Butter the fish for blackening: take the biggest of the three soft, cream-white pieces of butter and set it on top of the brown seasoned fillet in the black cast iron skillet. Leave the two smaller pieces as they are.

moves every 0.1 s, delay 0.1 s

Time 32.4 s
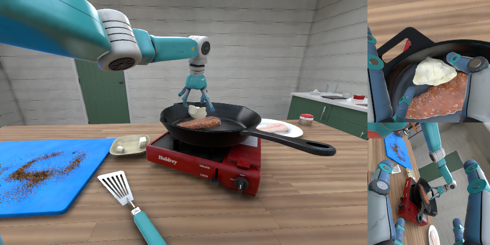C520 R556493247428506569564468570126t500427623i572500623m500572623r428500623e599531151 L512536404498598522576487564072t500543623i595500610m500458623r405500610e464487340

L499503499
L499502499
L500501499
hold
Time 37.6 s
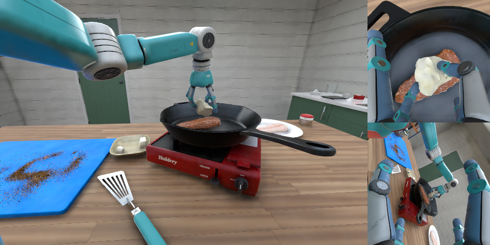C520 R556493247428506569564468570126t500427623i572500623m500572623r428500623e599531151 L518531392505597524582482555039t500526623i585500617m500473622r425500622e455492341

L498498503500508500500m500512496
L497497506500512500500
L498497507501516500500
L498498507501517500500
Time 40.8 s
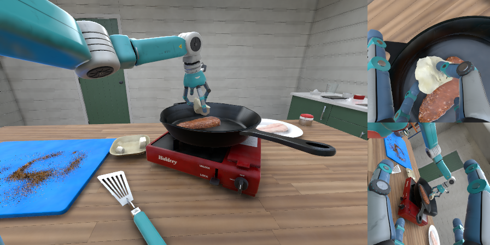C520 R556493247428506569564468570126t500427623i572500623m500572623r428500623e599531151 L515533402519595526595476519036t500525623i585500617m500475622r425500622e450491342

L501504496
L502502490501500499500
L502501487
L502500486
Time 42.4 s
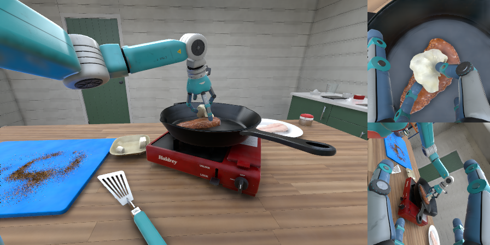C520 R556492247428506569564468570126t500427623i572500623m500572623r428500623e599531151 L519535388520594528594474520033t500523623i585500617m500476622r425500622e444497341

L502500493501500498500m500509497
L502502491t500494498
L502502492500500498500r499500500
L502503493m500508497
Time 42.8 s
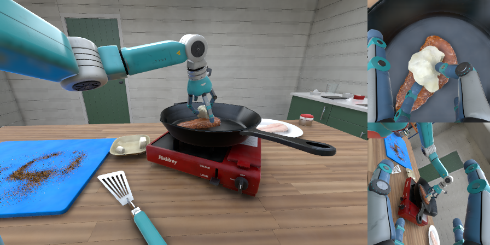C520 R556493247428506569564468570126t500427623i572500623m500572623r428500623e599531151 L520536385523593528594471520033t500523623i585500617m500476623r424500622e442499340

L501504495501500498500t500496499m500507498r498500499
L501504496t500498499i502500498m500504499r496500498
L500503498500500499500i503500497r494500496
L500502498t500497499i504500497r493500496
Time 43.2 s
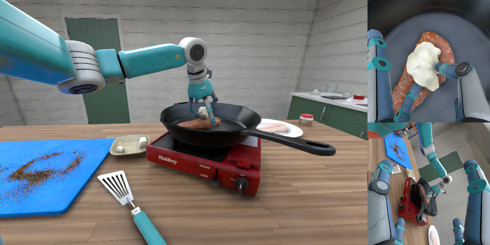C520 R556492247428506569564468570126t500427623i572500623m500572623r428500623e599531151 L520538383525593529593469519034t500523623i585500618m500476623r420500619e441500340

L500501499i505500496
Lr496500498
Lm500506498
Lt500496499
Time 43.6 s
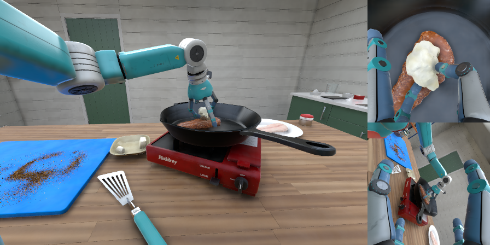C520 R556493247428506569564468570126t500427623i572500623m500572623r428500623e599531151 L520538383525593529593469519033t500523623i586500617m500476623r415500617e441501340

L499499501i503500498m500508498r502500501
L498499503t500495498i502500498m500509497r503500502
L498498505i501500499r504500502
L498499506r504500502
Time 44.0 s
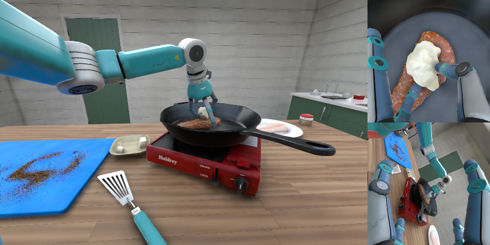C520 R556493247428506569564468570126t500427623i572500623m500572623r428500623e599531151 L520538384525593529593469519033t500522622i587500616m500476623r417500618e441500340

Li496500502
L499500502r502500501
Li495500503
Li495500503
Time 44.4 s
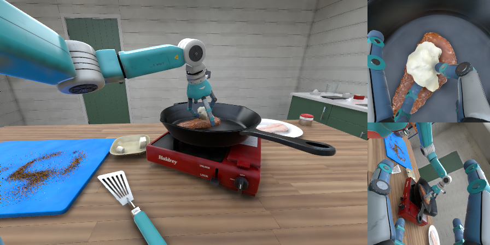C520 R556492247428506569564468570126t500427623i572500623m500572623r428500623e599531151 L519538385525593529593469519033t500522622i582500618m500476623r420500620e441500340

Li496500502
L500499499
L500499498
L500498497t500496499i502500499m500508497r499500500
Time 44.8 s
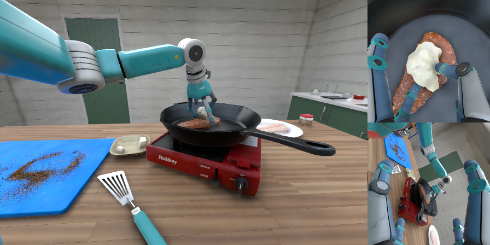C520 R556493247428506569564468570126t500427623i572500623m500572623r428500623e599531151 L520538385525593529593469519033t500522622i579500620m500476623r420500620e441500340

L500498497t500499500i508500495m500503499r492500496
Lt500508501i514500491m500494500r487500492
Lt500514500i513500491m500487500
Lt500514500i511500492m500487500r494500495
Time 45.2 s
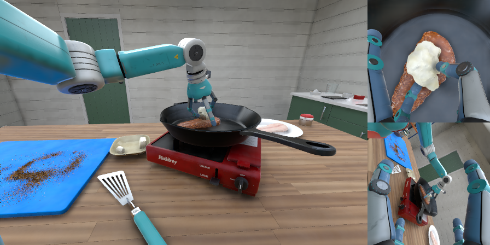C520 R556492247428506569564468570126t500427623i572500623m500572623r428500623e599531151 L520538384525593529593469519050t500532623i592500612m500469623r409500613e441500340

Lt500508500r496500496
Lm500496500r497500497
Lm500499500r494500494
hold
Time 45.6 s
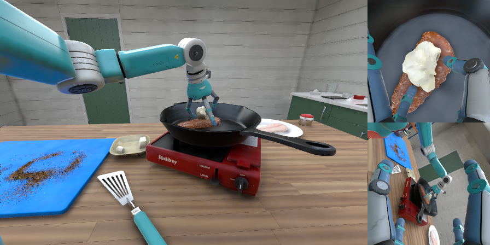C520 R556492247428506569564468570126t500427623i572500623m500572623r428500623e599531151 L520538384525593529593469519060t500537623i597500608m500463623r408500612e441500340

hold
L499498499t500503500m500497500r497500497
L498497498t500504500m500495500r497500497
L498496498t500505500m500494500
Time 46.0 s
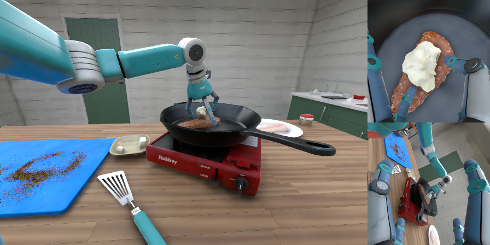C520 R556493247428506569564468570126t500427623i572500623m500572623r428500623e599531151 L519538384525593529593469519065t500539623i597500608m500461623r407500612e441500340

L498496499
L499495499t500505500m500495500
L499494499
L499493499t500506500m500494500
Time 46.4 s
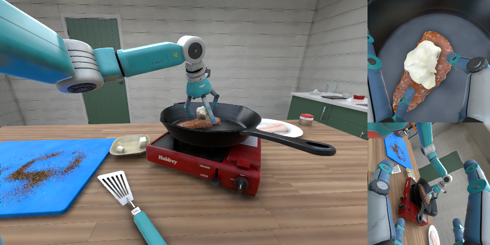C520 R556493247428506569564468570126t500427623i572500623m500572623r428500623e599531151 L519536384524593529593469519077t500545623i597500608m500455623r408500612e440499340

L499493499
L499495499
hold
hold
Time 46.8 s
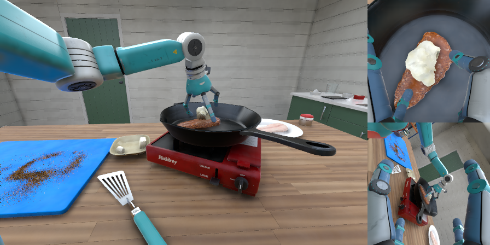C520 R556493247428506569564468570126t500427623i572500623m500572623r428500623e599531151 L519535384525593529593469519084t500549623i597500608m500452623r408500612e440499340

L499486499t500504500m500496500
L498472498t500512500m500488500
L496460495501500499500t500520500m500480500
L493456491503500498500t500519500m500480500
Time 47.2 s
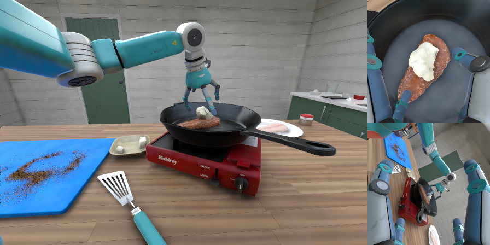C520 R556493247428506569564468570126t500427623i572500623m500572623r428500623e599531151 L518525383525592529593469519107t500561624i597500608m500441624r408500612e439494341

L488457487508499494500
L485462483512499490500
L482470480514499488500e463501494
L481477478514499488500
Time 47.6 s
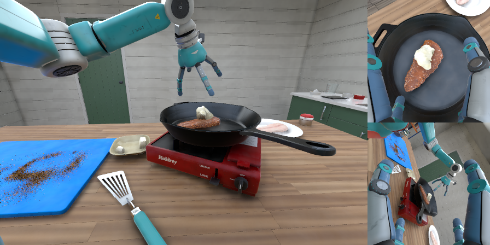C520 R556492247428506569564468570126t500427623i572500623m500572623r428500623e599531151 L511507375538580546587452513126t500573623i597500608m500427623r408500612e427491341

L479482476514499488500
L477485473513499489500
L477489473509499492500
L480492477506500496500
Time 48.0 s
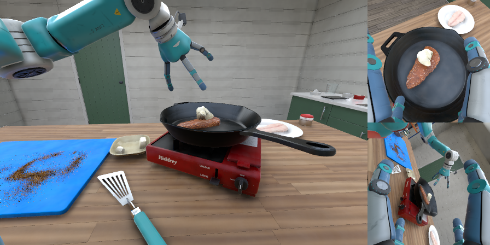C520 R556493247428506569564468570126t500427623i572500623m500572623r428500623e599531151 L503502366547566558579439506126t500573623i597500608m500427623r408500612e410491336

L489495487
L497498496
L500500500500500500500
hold
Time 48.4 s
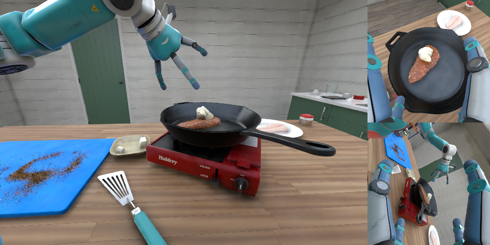C520 R556493247428506569564468570126t500427623i572500623m500572623r428500623e599531151 L501501363548564560578438504126t500573623i597500608m500427623r408500612e406489334

hold
hold
hold
hold
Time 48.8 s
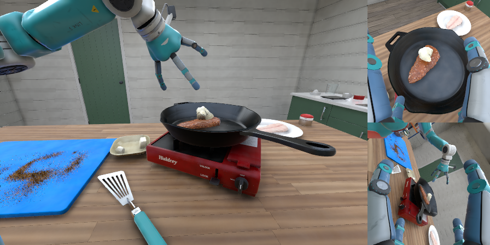C520 R556493247428506569564468570126t500427623i572500623m500572623r428500623e599531151 L501501363548564560578438504126t500573623i597500608m500427623r408500612e406490334

hold
hold
hold
hold
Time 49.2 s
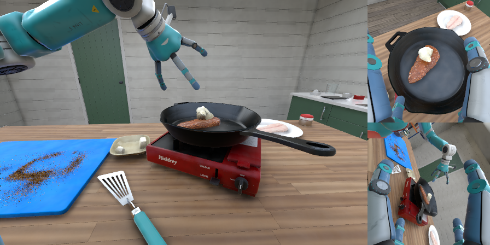C520 R556493247428506569564468570126t500427623i572500623m500572623r428500623e599531151 L501501363548564560578438504126t500573623i597500608m500427623r408500612e406490334

hold
hold
hold
hold
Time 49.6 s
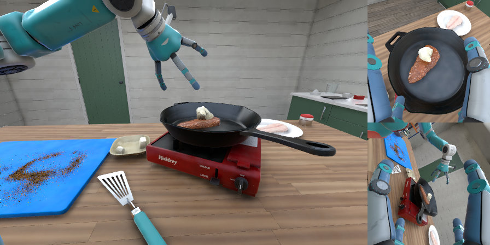C520 R556493247428506569564468570126t500427623i572500623m500572623r428500623e599531151 L501501363548564560578438504126t500573623i597500608m500427623r408500612e406490334

hold
hold
hold
hold
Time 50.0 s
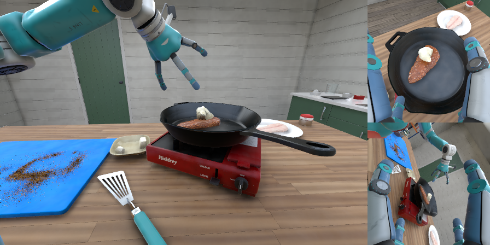C520 R556493247428506569564468570126t500427623i572500623m500572623r428500623e599531151 L501501363548564560578438504126t500573623i597500608m500427623r408500612e406490334

done
